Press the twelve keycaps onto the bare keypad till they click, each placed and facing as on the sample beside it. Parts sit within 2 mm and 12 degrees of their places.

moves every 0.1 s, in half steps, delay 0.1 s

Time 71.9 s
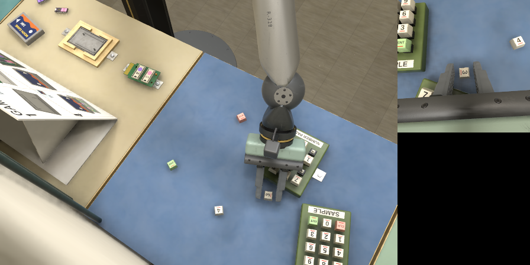C565 R513703301488576436402500518030e506598404

hold
hold
hold
R500494500
R500484500
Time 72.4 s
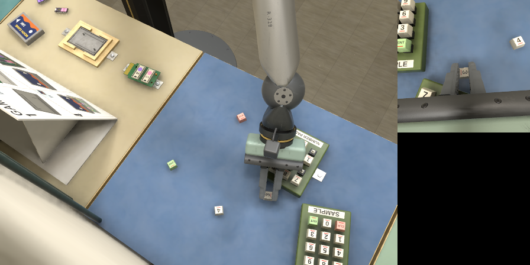C565 R513703301488576436402500518014e506598404

R501470502500496500500
R504458505502492499500
R506452513502482499500
R511454522500470500500
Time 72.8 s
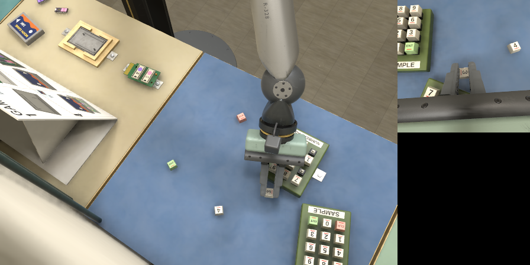C565 R514697301490576435401500515014e503593405

R517464528500458500500
R521480534500452500500
R519492536499448498500
R522498539500446500500e473478506
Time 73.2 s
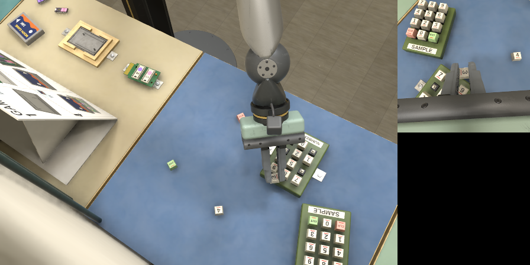C565 R517689307509576435401499486014e497583410

R520502540502446499500e457482496
R517500537502446499500e458486492
R520502540502448499500e466490491
R520500538500448500500
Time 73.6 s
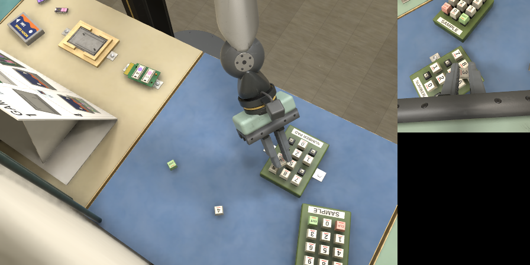C565 R521689316534576444415500448014e491579410

R517504535500452500500
R513508529502460499500
R511512522502470499500
R505512511499482498500
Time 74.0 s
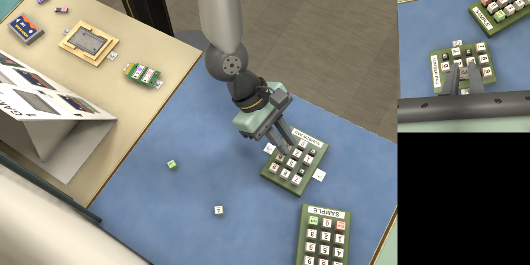C565 R525690323551576460438500421014e487579408

R504508505
R501504502500498500500
hold
R499500498
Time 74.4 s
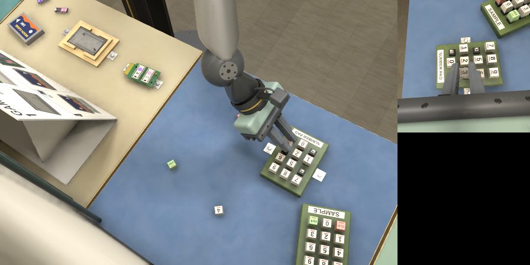C565 R526691325555576464445500416014e486580407

hold
R500504500
R499510498
R499514498
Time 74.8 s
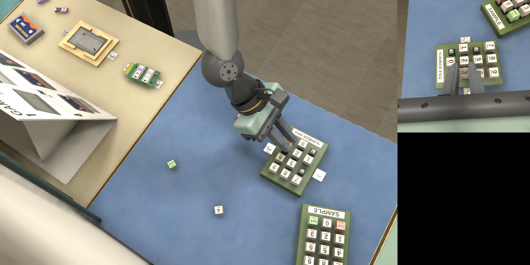C565 R526692325555576464445500416014e486580406

R500514500
R500514500
R500516500
R500518500
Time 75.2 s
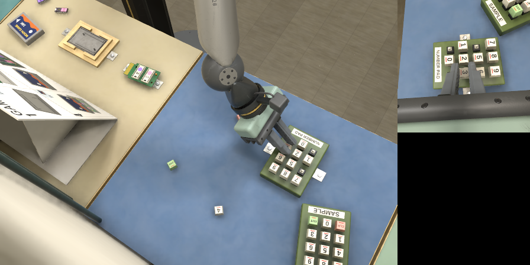C565 R526695325555576464445500416014e486582405

R500524500
R500526500
R500526500
R500518500503502503500
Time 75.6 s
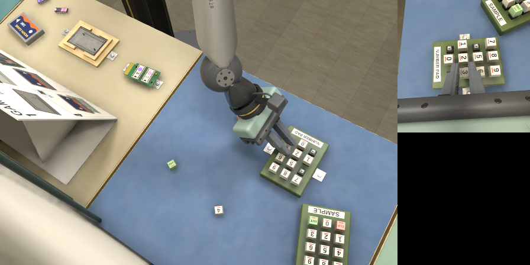C565 R526695325556574463445500416014e486583404

R500506500
R500498500
hold
hold
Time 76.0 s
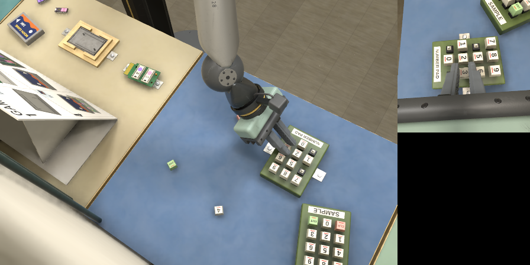C565 R526695325554576464445500417014e486583405

R500498500500500500510
hold
hold
hold
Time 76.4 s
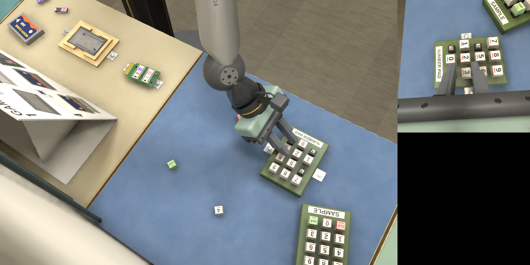C565 R526695325555576465445501416023e487582405

hold
R493496498498500501493
R489494499
R485490505
R482486510
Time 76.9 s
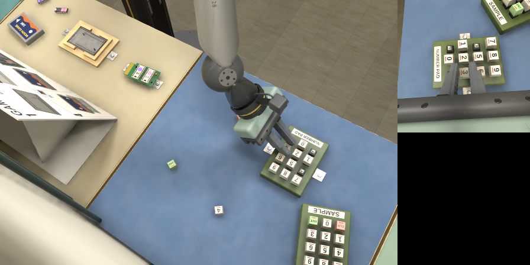C565 R526695325555576465445500416017e486582405

R478478511500504500500
R477472507500506500500
R478482490501512502500
R468488476501524502500
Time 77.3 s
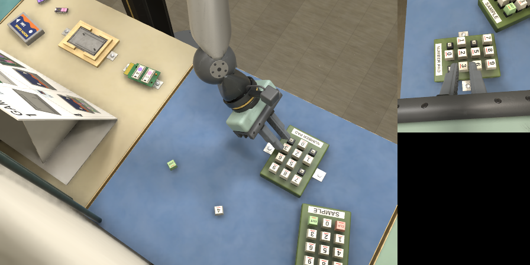C565 R522691326554575463444500417017e484579407

R451494461500538500500
R437500450500546500500
R428502442500552500500
R424500441500556500500
